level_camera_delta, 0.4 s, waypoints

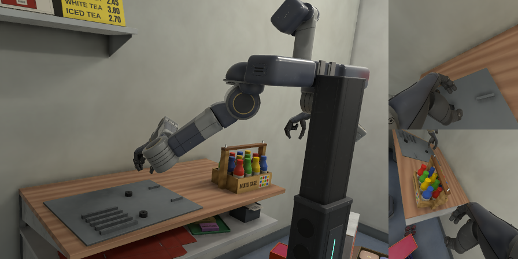R 559 318 1701, 0 100 0, -98 0 18, 38, tips 15 21 124, 24 73 125, 7 73 125, -9 40 66, -21 39 60. L -176 451 1371, 1 100 0, 86 -1 -51, 46, tips 15 -16 124, 24 -77 125, 6 -77 126, -10 -40 66, -22 -39 60. Base. Camera 564, 1 19 98, 100 -8 0

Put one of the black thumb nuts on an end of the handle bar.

R500499500500500500501t500500500i500499500m500499500r500500499l500500499 L444550447500493500499t500500500i500500500m500500500r500500500l500500500 B500500500
